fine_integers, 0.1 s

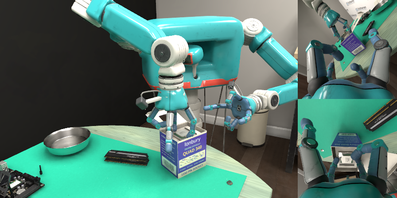R 526 -236 111, 0 1 -100, -92 38 1, 115, tips 0 -90 113, 19 0 91, 0 38 126, -42 0 125. L 445 -51 109, 35 -94 0, -94 -35 1, 122, tips 0 69 123, 20 0 91, 0 -66 124, -20 0 91. Camera 1052 -387 390, -93 17 -31, 19 98 -5
52597,-23574,11150,-17465,26101,152,11488,0,-9041,11308,1895,0,9079,0,3787,12574,-4164,0,12526,44525,-5054,10893,14740,-10126,14630,12182,0,6881,12302,1972,0,9083,0,-6641,12357,-1970,0,9083

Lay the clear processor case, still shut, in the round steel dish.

52656,-23679,11300,-17497,26144,78,9845,0,-8955,11381,1932,0,9112,0,2441,12366,-2886,0,12424,44549,-5083,10860,14743,-10124,14625,12181,0,6974,12320,1981,0,9075,0,-6687,12362,-1980,0,9075
